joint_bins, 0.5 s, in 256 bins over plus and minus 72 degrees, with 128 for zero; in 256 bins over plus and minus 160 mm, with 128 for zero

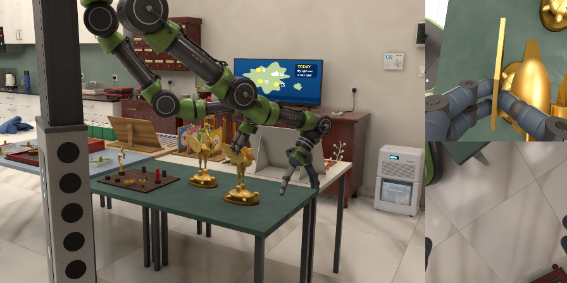R joints 4 46 30 -3 -116 -4, 630 -260 903, 0 0 -100, 100 0 0, 126, tips 0 -75 146, 12 74 147, -12 74 147. L joints -19 30 65 141 87 39, 615 138 961, -29 30 -91, 86 50 -11, 0, tips 0 8 145, 12 -8 146, -12 -7 146. Torso joints 740. Base. Camera -312 -1371 1377, 46 86 -21, 88 -47 1

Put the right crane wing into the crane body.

128 128 128 128 128 128 255 128 128 128 128 128 128 128 128 128 128 128 124 128 125 130 0 128 128 128 128 128 128 128 128 128 128 128 128 128
